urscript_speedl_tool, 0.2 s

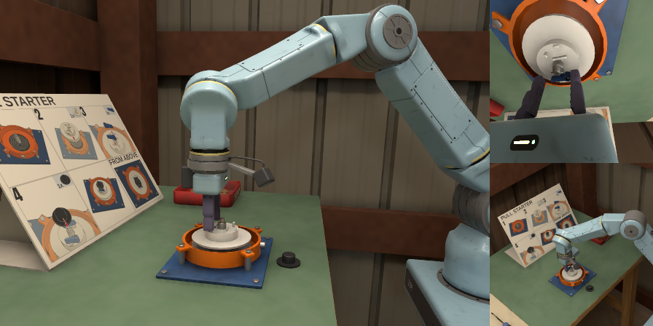R -53 209 591, 0 100 0, -13 0 -99, 42. Base. Camera 275, 0 18 98, 100 -3 0

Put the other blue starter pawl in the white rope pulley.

speedl(in_tool([-0.002, -0.005, -0.059, 0.00, 0.00, 0.00]), a=5)
rq_move(105)
set_base([0.000, 0.000, 0.00])
